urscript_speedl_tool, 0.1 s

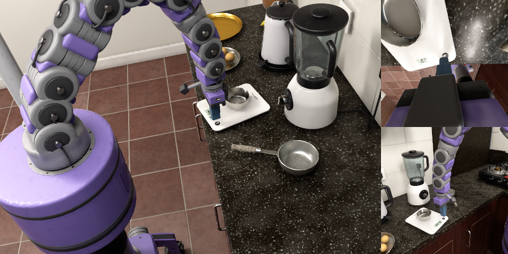R -40 885 941, -1 100 0, 29 0 -96, 0. Camera 941, -10 70 71, 99 14 0

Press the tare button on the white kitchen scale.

speedl(in_tool([0.004, 0.005, 0.023, 0.00, 0.00, 0.00]), a=5)
rq_move(254)
